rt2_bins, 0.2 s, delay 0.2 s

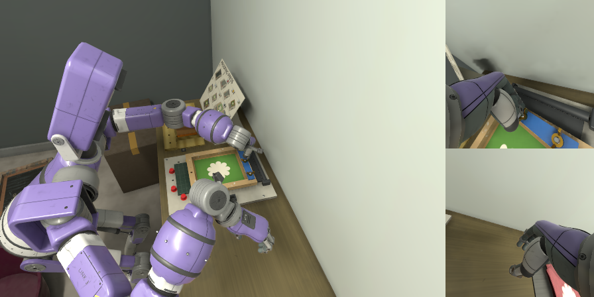R 551 -327 192, 0 0 -100, 91 -41 0, 46, tips 15 17 125, 21 77 126, 4 77 126, -13 77 122. L 677 68 73, 0 1 -100, -57 -82 -1, 0, tips 21 -44 80, 17 -48 125, 6 -44 74, -10 -40 66. Base. Camera 412 -584 822, 16 69 -71, 97 -23 0

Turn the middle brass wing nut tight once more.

0 128 128 128 128 128 128 133 128 128 128 128 128 128 128 128 128 128 128 128 126 122 129 128 128 128 255 128 128 128 128 128 128 128 128 128 128 128 128 128 128 128
